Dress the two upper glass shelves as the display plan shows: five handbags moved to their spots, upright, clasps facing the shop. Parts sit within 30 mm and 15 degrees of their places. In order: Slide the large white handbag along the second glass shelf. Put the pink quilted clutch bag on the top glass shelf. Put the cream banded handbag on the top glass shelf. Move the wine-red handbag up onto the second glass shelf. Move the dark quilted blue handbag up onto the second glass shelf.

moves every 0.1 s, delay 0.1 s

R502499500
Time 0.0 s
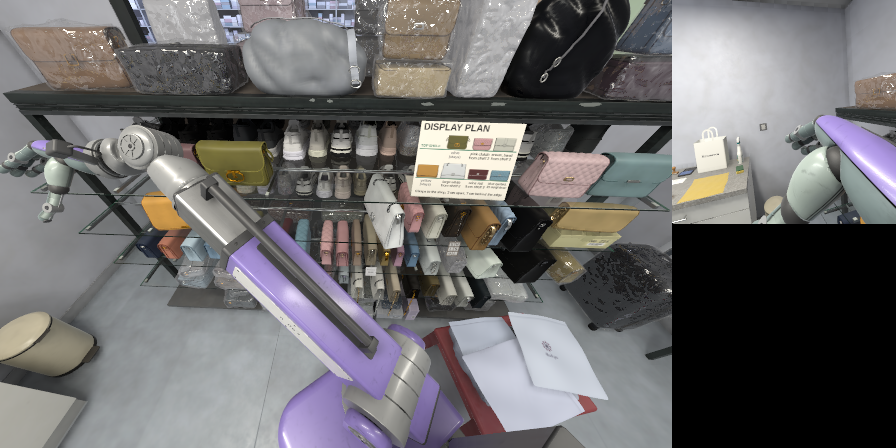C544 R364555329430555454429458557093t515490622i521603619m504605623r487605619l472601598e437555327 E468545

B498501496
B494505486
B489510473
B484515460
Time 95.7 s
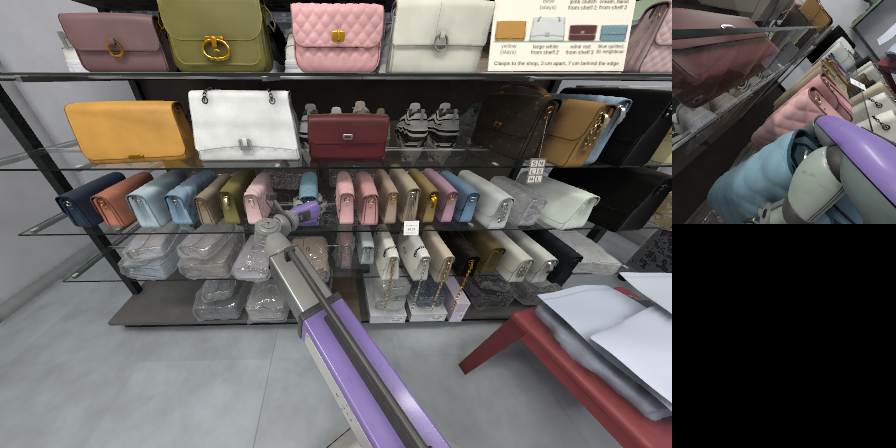C533 R477590424492509599600496508056t516508623i521580623m504577623r488577619l472591604e468596352 E498533

R502487492503500501500t502541488l500498501
R502484487504500501500m500485496l500499500
R502487486504500500500
R501491490
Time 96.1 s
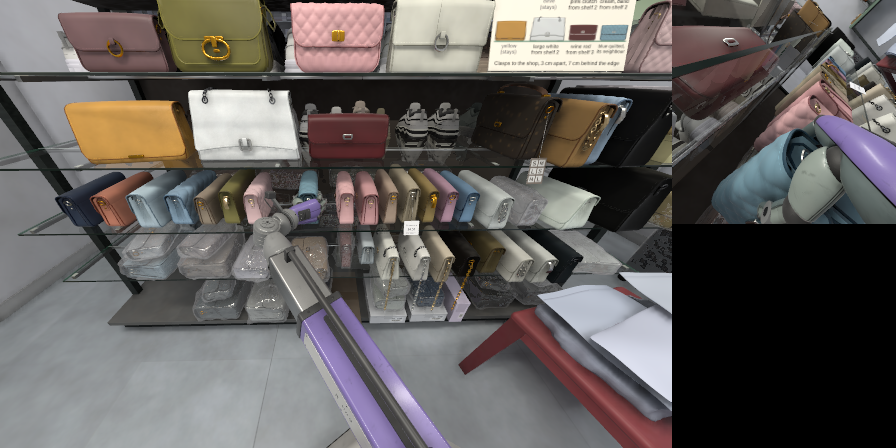C533 R477586420492505600600497508055t515508623i520580623m503576623r488577619l472590604e469594349 E498533

Rr500493499l501498501
hold
R501498499
hold
R502496499501498501500l500498501
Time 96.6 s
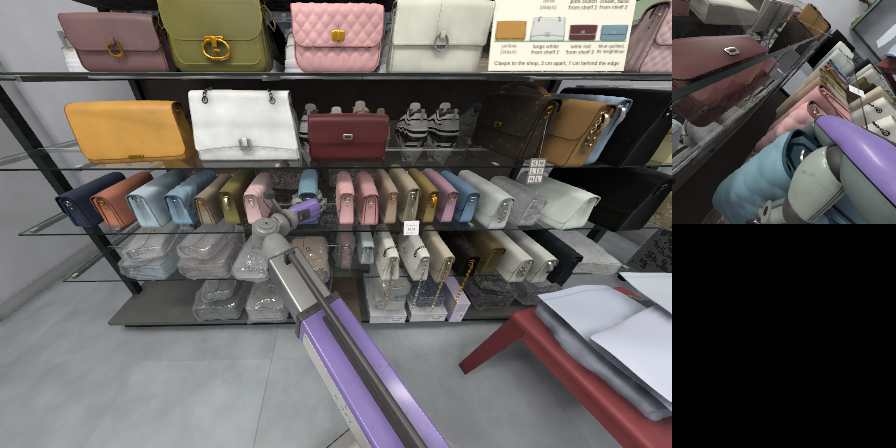C533 R477585419492504600600496508055t515508623i520580623m503576623r487577619l472589604e469594348 E498533

R502494498501494501500
R504491497501489501500
R505489495501484501500
R505487494500481501500
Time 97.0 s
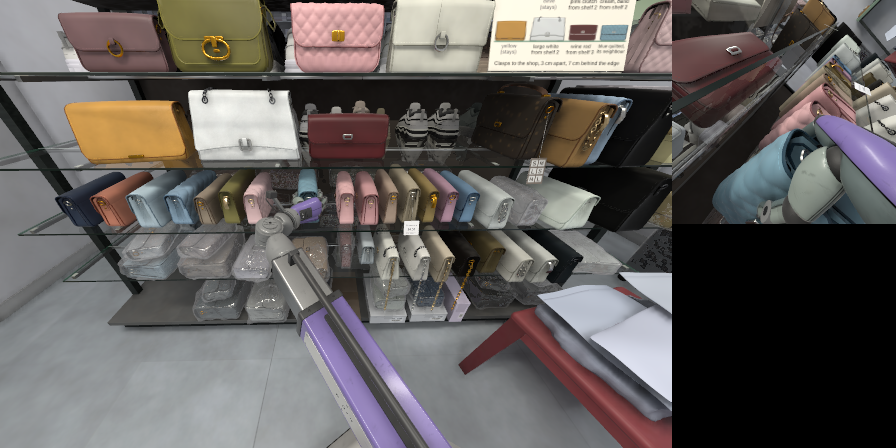C533 R478583419482504598598497518055t515508623i520580623m503576623r487577619l472588605e475592344 E498533

R505487493500479501500
R506487492499479501500
R506488491499479500500
R505489490499480500500t501541487l499498501
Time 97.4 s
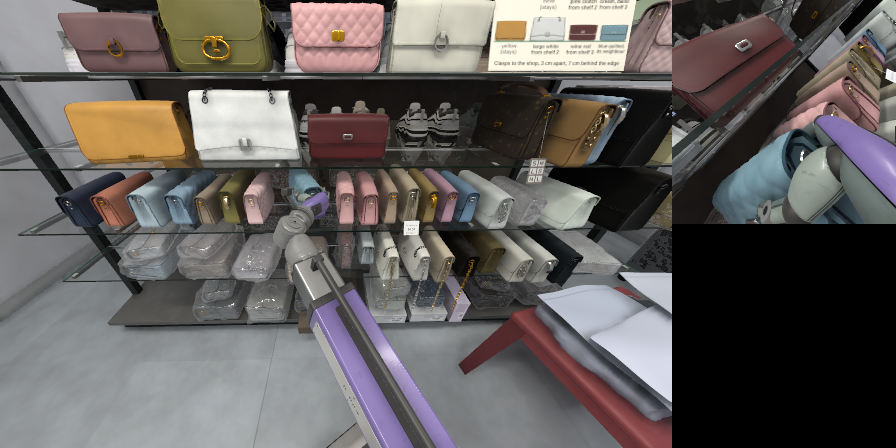C533 R478579416456506590590499544055t515508624i520580623m503576623r487577619l472588605e490588338 E498533

R506490490499480500500
R506491489499481500500
R507491489499482500500
R507492489499484499500
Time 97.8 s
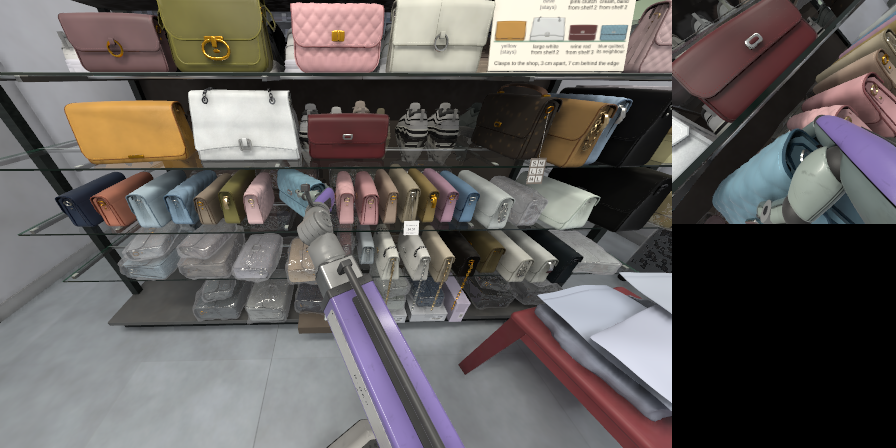C533 R479576413437508577577499564055t515508624i520580623m503576623r487577619l471587605e500586336 E498533

R508492490500485499500
R508493490500485499500
R510493490499486499500t500541487i501471494l501499500
R512493489499486499500
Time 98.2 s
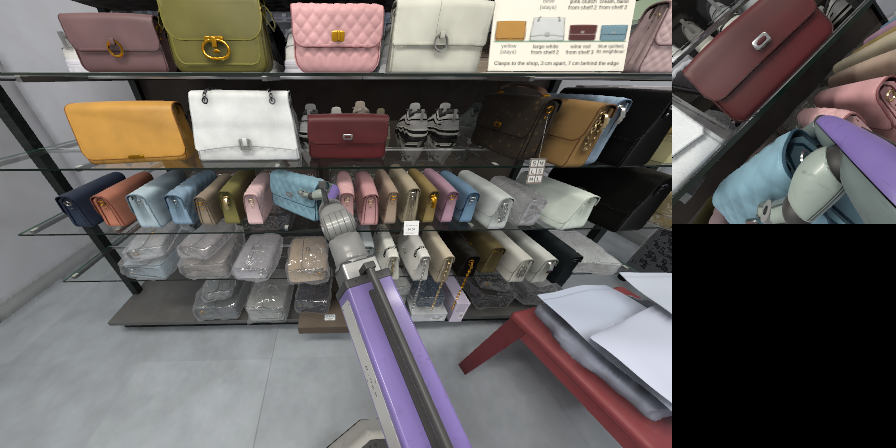C533 R481574408421511560560499580055t515508624i520580623m503576623r487577619l471587605e514583334 E498533

R514493488499485499500
R517494488499484500500
R521493486500483500500
R528491483500482501500
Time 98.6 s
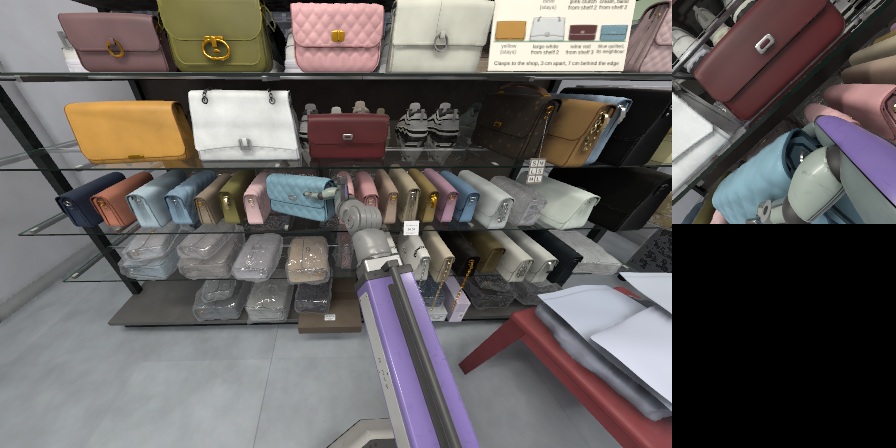C533 R486572403411513543543500590055t515508624i521579623m503576623r487577619l472588605e526580335 E498533

R536488480501481501500
R544484478501481502500t499541487
R549480478502483503500
R552476480502486504500
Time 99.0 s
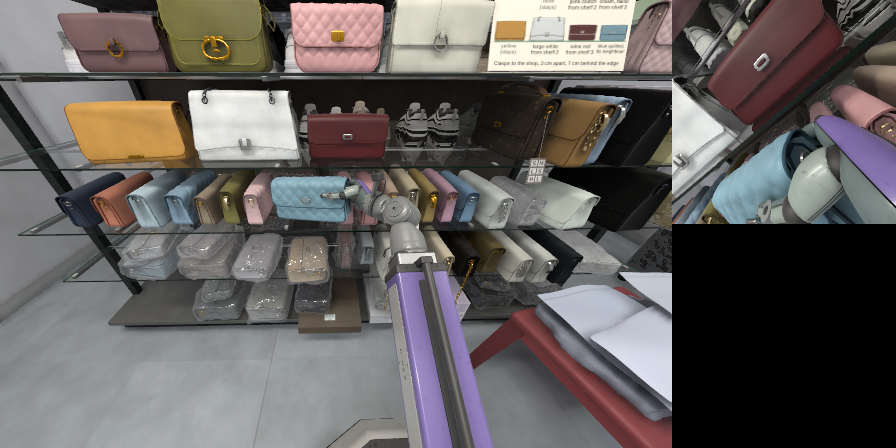C533 R498569396403513523523500597055t515508624i521579623m503576623r487577619l472588605e541578335 E498533

R552474484502489505500
R552471488502491506500
R551468492501492507500
R550467496501494507500
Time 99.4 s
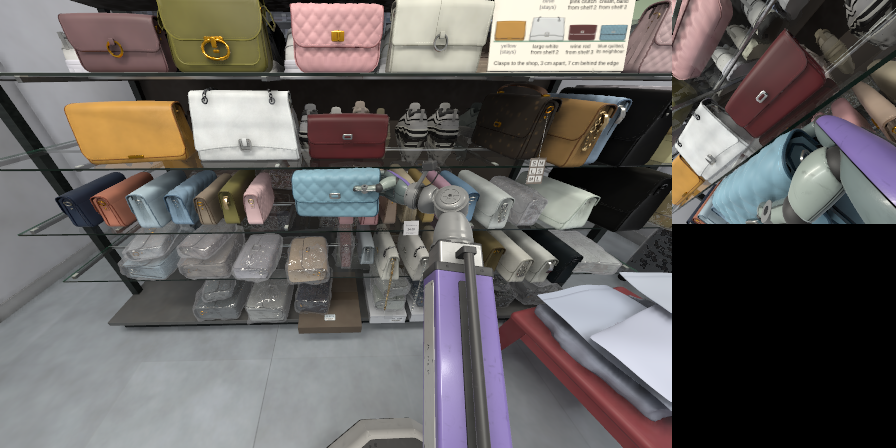C533 R518559389401507508507498600055t515508624i521579623m503576623r487577619l472588605e561572336 E498533

R551466500501495507500
R551467503500496506500
R551466506500497506500
R551467508500498506500
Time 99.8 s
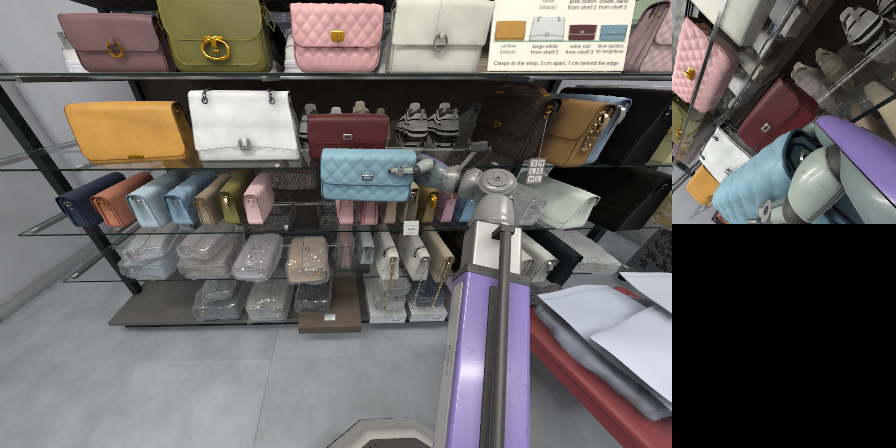C533 R539545388400499500500498600055t515508624i521579623m503576623r487577619l472588605e583562342 E498533

R551468510500498506500
R551470513500499506500
R551472517500501505500
R550478522500504503500
